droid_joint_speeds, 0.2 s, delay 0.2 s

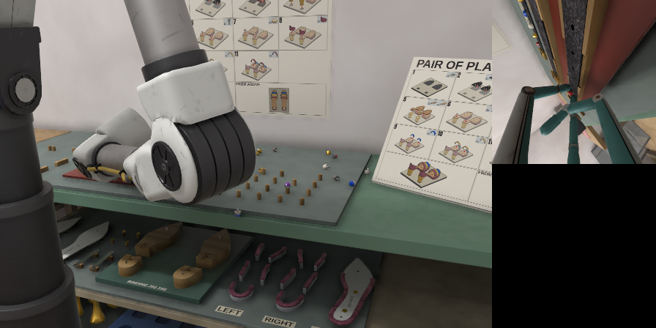R joints -6 24 -59 106 -20 -23 -92, 388 140 32, 57 68 -46, -81 36 -47, 37, tips 0 -15 199, -38 -22 123, -15 7 200. Torso joints 511. Base. Camera -457 -575 361, 88 37 -30, 38 -93 -3

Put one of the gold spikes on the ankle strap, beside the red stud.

[0.04, 0.06, -0.05, 0.15, 0.03, -0.13, 0.01, 0.78, 0.000, 0.000, 0.000, 0.000, 0.000, 0.000, 0.000, 0.000, 0.000, 0.000, 0.000, 0.000, 0.00]
